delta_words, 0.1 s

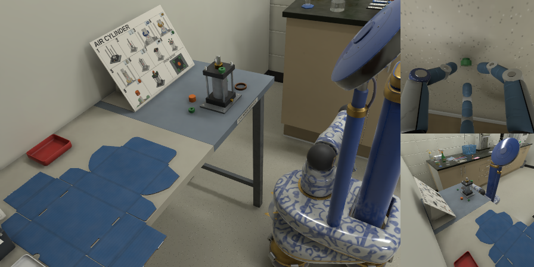R 697 1521 1496, 0 100 -1, -69 1 73, 40, tips 0 -28 147, 24 14 146, -24 14 146. Base. Camera 1580, -6 61 79, 100 10 0

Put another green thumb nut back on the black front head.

R left 1 down 9 near 6 close 1t500500500i500500500m500499500 B500500500
